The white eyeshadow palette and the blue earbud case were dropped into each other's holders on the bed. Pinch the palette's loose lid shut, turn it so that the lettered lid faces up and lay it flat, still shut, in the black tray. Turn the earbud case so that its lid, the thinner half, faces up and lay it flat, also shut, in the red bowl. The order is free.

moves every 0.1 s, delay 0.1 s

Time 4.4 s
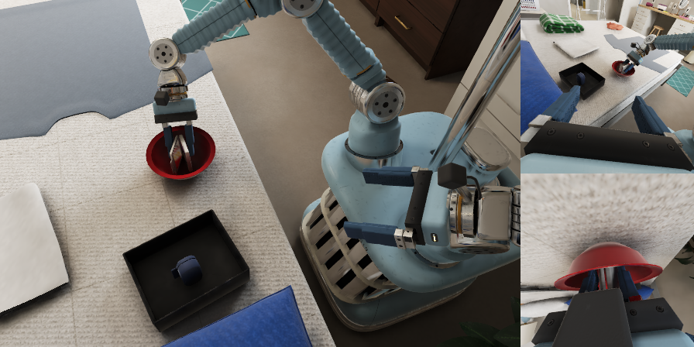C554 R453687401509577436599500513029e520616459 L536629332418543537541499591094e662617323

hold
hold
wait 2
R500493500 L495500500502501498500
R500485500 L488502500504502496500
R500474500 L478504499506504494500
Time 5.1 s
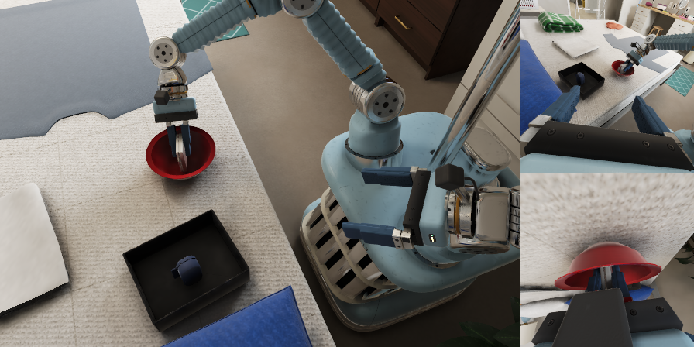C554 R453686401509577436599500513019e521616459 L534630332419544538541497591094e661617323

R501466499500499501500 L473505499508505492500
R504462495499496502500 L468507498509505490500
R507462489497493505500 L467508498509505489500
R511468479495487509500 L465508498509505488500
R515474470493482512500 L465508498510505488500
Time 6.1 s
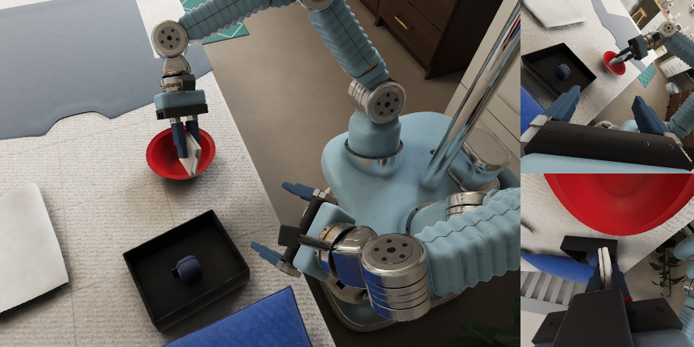C554 R464663379515569429578535551019e526611457 L502638330447554565547455576094e612600320

R523489457488477521500 L471509504506504490500
R524489458487477521500 L476511509504502493500
R523489458487478521500 L482512514502501496500
R522489460488480520500 L486512516
R520490464489482518500 L489511517
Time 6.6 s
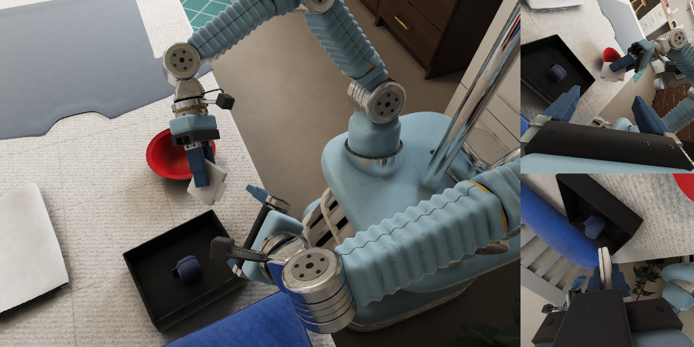C554 R475659358521560423536569563019e525612453 L490644333458556571543443570094e589602323

R515492474491487514500 L493508513
R509495483494491509500 L496506509
R505496491496496505500 L498502505
R504497495498497503500 L499501503
R502497498 L500499502
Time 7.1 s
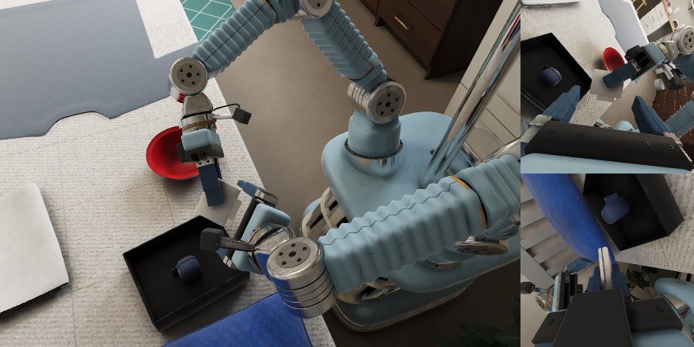C554 R480657347524555420512580559019e523613450 L487648338458556571543443570094e586603324

hold
hold
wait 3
R501498501 L501497501
L502497501
hold
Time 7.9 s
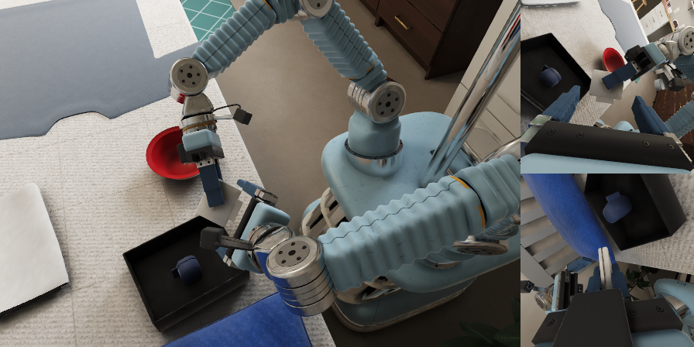C554 R480656347525555420511580559019e523613450 L487648339458556571543443570094e586603324

R501499501
hold
hold
L498502504
L495505509
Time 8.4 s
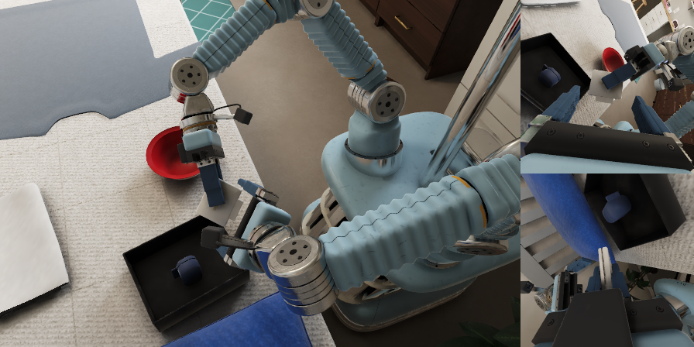C554 R481656347525555420511580559019e523613450 L487648339458556571543443570094e586603324

L492509515
L491511517
L491511517
L492510514
L495506510e492501506
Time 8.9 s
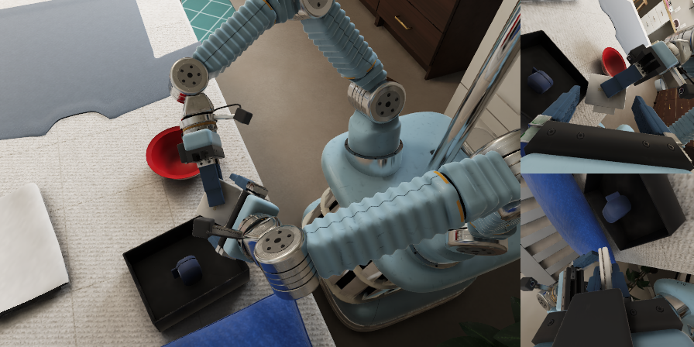C554 R480656347525555420511580559019e523613450 L483653346458556571543443570094e583603326

L497504507
hold
R501498500
hold
L501498500500500500460
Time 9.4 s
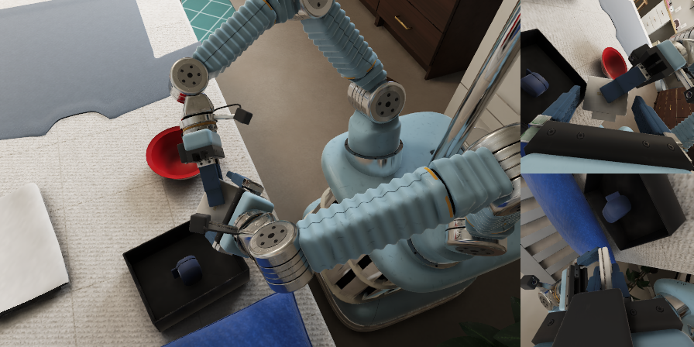C554 R481656347525555420511580559019e523613450 L481655348458556571543443570094e581603328

L501498500500500500460
L500498500500500500460
L501498501500500500460
L501498501500500500490
L501498501501500500490
L501498501501500500490
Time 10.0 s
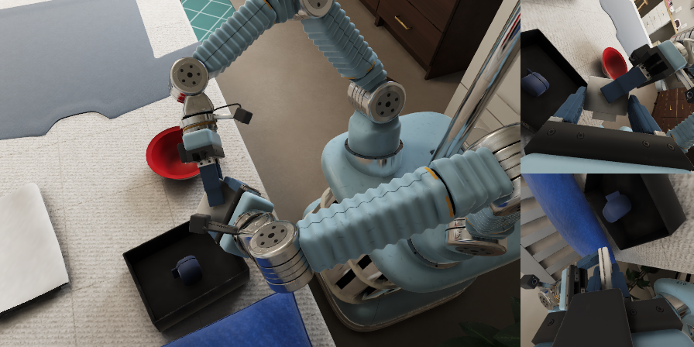C554 R481656347525555420511580559019e523613450 L481655348458556571543443570074e581603328

hold
L501498501
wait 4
R501499500499500501517
hold
hold
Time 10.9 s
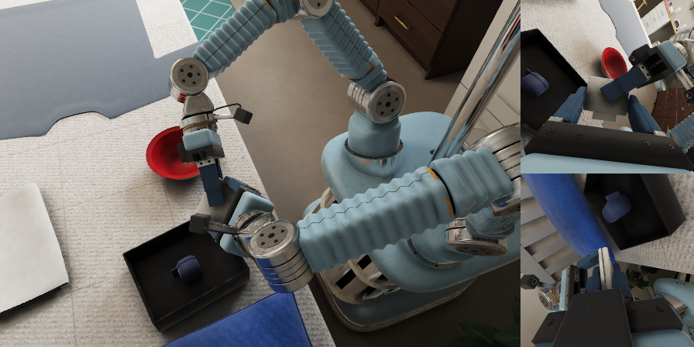C554 R481656347525555420511580559030e523613450 L481655348458556571543443570074e581603328

R500498500
R499496503
R498493508
R496488515500501499500
R493484521501501499500
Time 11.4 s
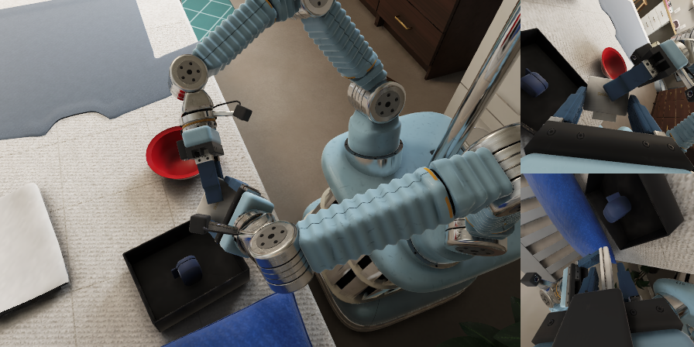C554 R480655349525555420510581558036e523613451 L481655348458556572543443570074e581603328

R490485522503502496540 L501500499497502502500
R488489518505505492540 L503504496493505504500
R486497509508508486540 L505509493488508506500
R484504501511511481540 L507514489483512509500
R482509494513514478540 L509518486479516510500
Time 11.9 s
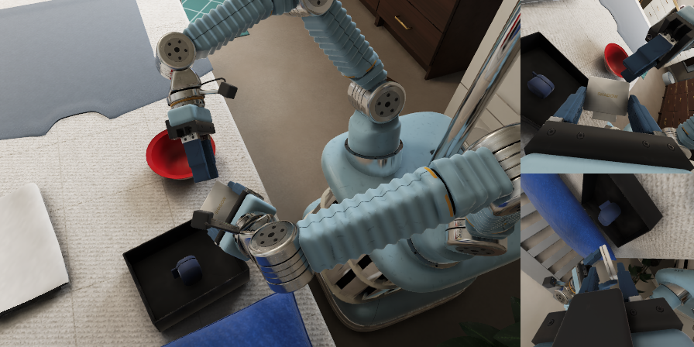C554 R474651357526558423526573563036e524613452 L482658346460561568551453572074e581603328

R481512491515516476540 L510520484476519511500
R481513490515517476540 L510520484476520510500
R481514490516518476527 L509518485478520509500
R481513490516518477500 L508515488482517507500
R482513489516518478500 L506511491486513505500
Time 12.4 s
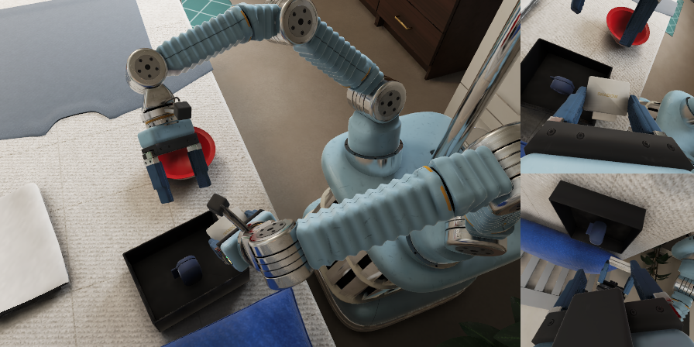C554 R464658353531565431567536564081e515621439 L487668339467578554579491561074e581603328

R483515488515517481500 L504506495491508503500
R486519485513515484500
R490523482509511489500
R493526481505507493500 L501498500
R497523483502503497500
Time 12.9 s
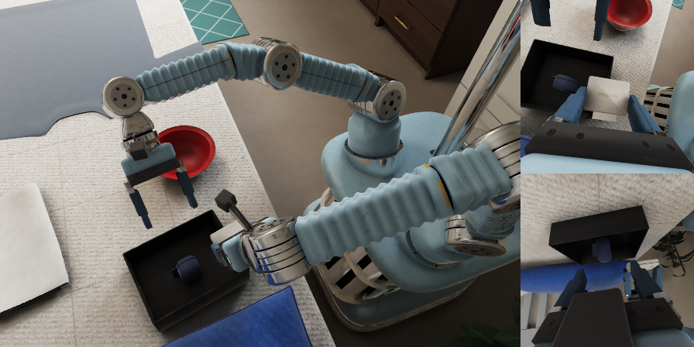C554 R457667345534571438587502550081e507636423 L488671337469582548584500554074e582603328

R499517487501501499500
R500509491
R500505495
R500502498
R501500500
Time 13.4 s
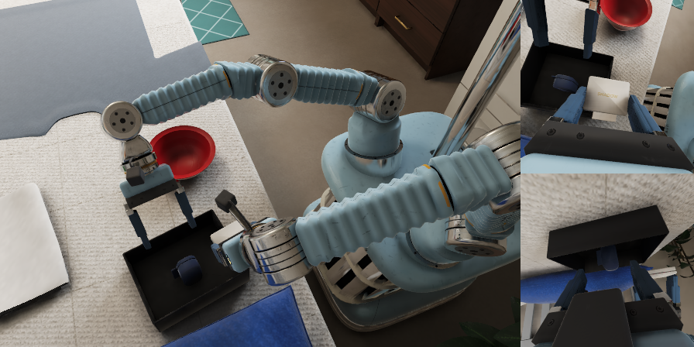C554 R456674340534571438588500548081e505642417 L488670337469582548584500554074e582603328

hold
hold
hold
R502501498500500500492
R504504496
R507509492
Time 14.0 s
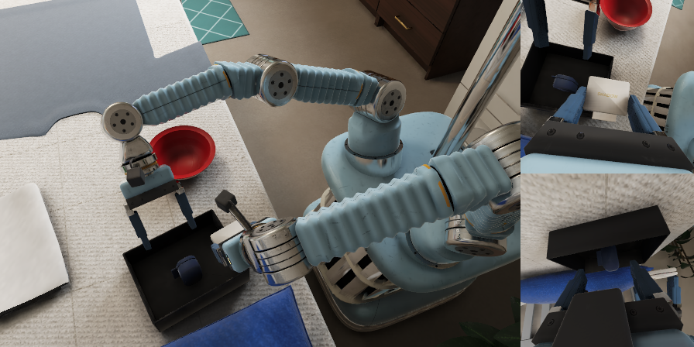C554 R456675340534571438588500548074e505642417 L488670337469582548584500554074e582603328

R508511490
R510515486500501500500
R510517484
R511517484
R509515486
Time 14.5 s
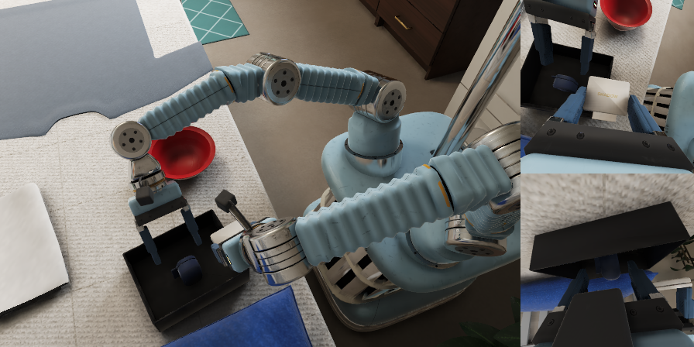C554 R460682334534571438588499548073e506641416 L488670337469582548584500554074e582603328

R507511489
R504507493
R503503497
hold
hold
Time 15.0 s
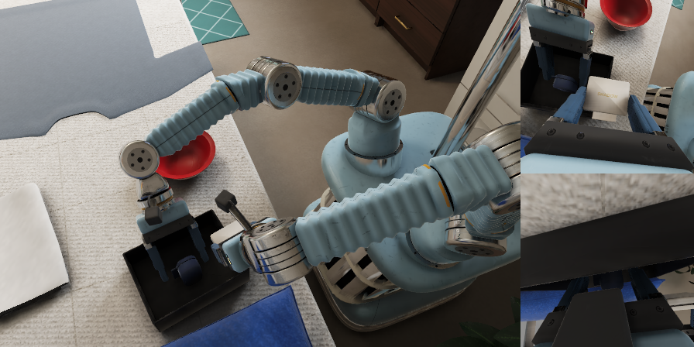C554 R463687329534571438588499547073e506641414 L488670337469582548584500554074e582603328

R500498500500500501460
R500498500500500501460
R501498501500500500460
R501498501500500500460
R501498501500500500490
